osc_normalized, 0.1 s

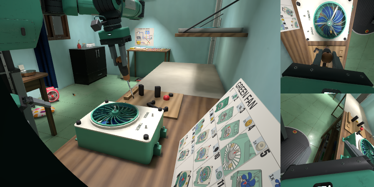R 268 -3 863, -13 81 -57, 60 52 61, 110. L 485 247 1041, 8 15 -99, -100 -4 -8, 31. Base. Camera 894 -204 1153, -53 76 -37, 82 57 -1

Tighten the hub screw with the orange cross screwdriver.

[0.000, 0.000, 0.000, 0.000, 0.000, 0.000, -1.00, 0.009, -0.032, 0.013, -0.048, 0.001, 0.115, 0.60, 0.000, 0.000, 0.000]
